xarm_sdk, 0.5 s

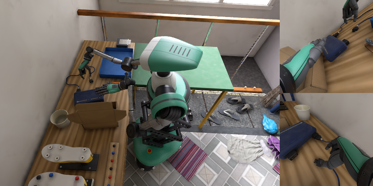R 599 -331 63, -21 42 -88, 91 42 -1, 26, tips 15 18 124, 16 76 126, 6 43 74, -10 41 66, -21 39 60. L 405 -115 82, 31 -1 -95, -95 5 -31, 29, tips 56 -104 74, 27 -143 97, 5 -153 102, -18 -145 98, -40 -122 85. Base. Camera 282 667 1094, -9 -61 -79, -99 10 3
right.set_servo_cartesian([599.2, -330.9, 63.3, -179.4, -28.1, 114.6])
right.set_gripper_position(233)
right.move_thumb(15.1, 18.2, 124.5)
right.move_index(15.6, 75.8, 125.9)
right.move_middle(6.0, 43.3, 73.8)
right.move_ring(-9.7, 40.8, 66.3)
right.move_little(-21.3, 38.9, 59.8)
left.set_servo_cartesian([404.6, -114.5, 81.8, -162.1, 0.4, -93.0])
left.set_gripper_position(261)
left.move_thumb(55.6, -103.7, 74.0)
left.move_index(26.7, -143.5, 97.0)
left.move_middle(4.7, -152.9, 101.6)
left.move_ring(-17.6, -144.8, 97.5)
left.move_little(-40.0, -122.5, 84.7)
base.move(0.0, 0.0, 0.0)

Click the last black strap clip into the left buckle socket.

right.set_servo_cartesian([581.5, -330.0, 40.2, -179.3, -29.3, 127.8])
right.set_gripper_position(230)
right.move_thumb(15.0, 18.2, 124.4)
right.move_index(15.1, 75.8, 125.8)
right.move_middle(5.7, 43.4, 73.8)
right.move_ring(-9.8, 40.8, 65.7)
right.move_little(-21.1, 38.9, 59.9)
left.set_servo_cartesian([410.9, -144.4, 58.2, -163.9, 0.0, -93.8])
left.move_thumb(56.2, -103.5, 74.0)
left.move_index(26.7, -143.5, 96.9)
left.move_middle(4.6, -152.7, 102.4)
left.move_ring(-17.5, -144.3, 97.7)
left.move_little(-39.9, -121.8, 85.5)
base.move(-0.1, 0.1, 0.0)
